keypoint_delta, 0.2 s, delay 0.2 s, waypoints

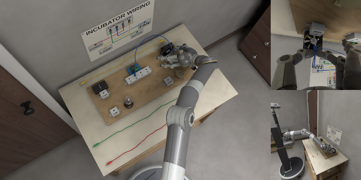R 212 1351 743, -59 57 58, -70 1 -72, 4, tips 0 -17 158, 30 94 177, 0 10 161, -30 93 177. Base. Camera 1453, 0 94 35, 100 0 0

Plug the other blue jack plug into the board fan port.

R497528496501498502507500509t500508495i500500500m500489494r500501499 B501500500
